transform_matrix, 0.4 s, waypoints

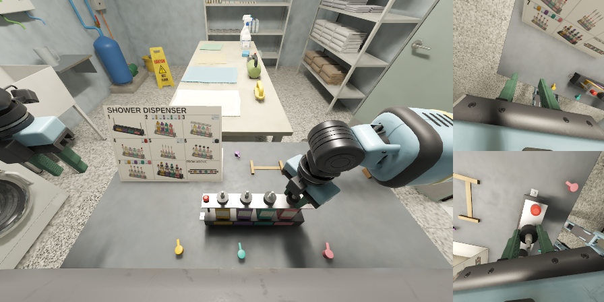R 367 -189 933, 1 -1 -100, -89 -46 0, 33. L 382 358 1054, 1 -1 -100, 15 -99 1, 42. Base. Head 0 48. Camera 182 0 1334, 67 0 -74, 0 -100 0
right matrix: 0.463 -0.887 0.005 0.367 -0.887 -0.463 -0.008 -0.189 0.009 -0.001 -1.000 0.933; gripper: 0.033
left matrix: 0.988 0.155 0.011 0.382 0.155 -0.988 -0.009 0.358 0.009 0.010 -1.000 1.054; gripper: 0.042
base: 0.000 0.000 0.000
head: -0.001 0.838

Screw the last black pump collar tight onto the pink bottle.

right matrix: 0.455 -0.890 0.005 0.367 -0.890 -0.455 -0.008 -0.189 0.009 -0.001 -1.000 0.933; gripper: 0.048
